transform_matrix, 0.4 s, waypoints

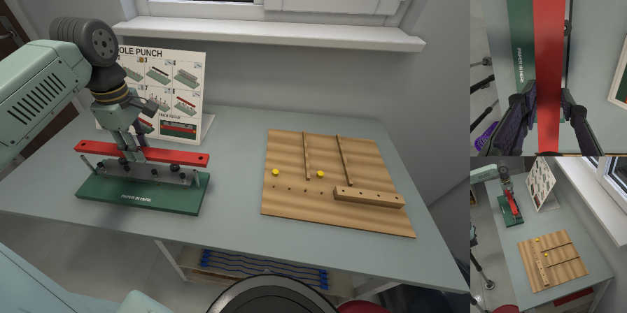R 452 407 146, 1 -1 -100, 96 28 0, 33. Base. Camera 228 35 505, 62 30 -73, 43 -90 0
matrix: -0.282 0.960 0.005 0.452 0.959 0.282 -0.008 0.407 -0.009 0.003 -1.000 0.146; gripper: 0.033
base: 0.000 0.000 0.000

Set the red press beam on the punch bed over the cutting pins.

matrix: -0.284 0.959 0.003 0.437 0.959 0.284 -0.005 0.421 -0.005 0.002 -1.000 0.132; gripper: 0.023
